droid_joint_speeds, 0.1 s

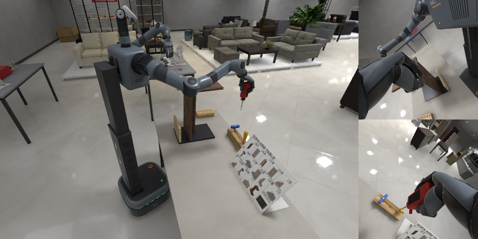R joints 32 65 -18 81 54 -67 26, 658 -517 1246, 0 2 -100, 96 -28 -1, 33, tips 2 23 121, 26 69 124, 6 77 126, -14 67 121. L joints 50 63 -19 116 125 -92 -43, 446 123 1387, -5 -11 -99, 32 94 -12, 10, tips 17 -34 123, 25 -60 124, 6 -60 125, -14 -61 120. Torso joints 917. Base. Camera -407 -1207 1799, 49 67 -56, 80 -59 -1

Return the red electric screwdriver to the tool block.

[0.40, -0.39, -0.38, -0.50, -0.58, -0.08, 0.65, 0.81, 0.000, 0.000, 0.000, 0.000, 0.000, 0.000, 0.000, 0.000, 0.000, 0.000, 0.000, 0.000, 0.00, 0.00, 0.00, 0.00, 0.00, 0.00, 0.00, 0.89, 0.000, 0.000, 0.000, 0.000, 0.000, 0.000, 0.000, 0.000, 0.000, 0.000, 0.000, 0.000, 0.000, 0.000, 0.000, 0.00]
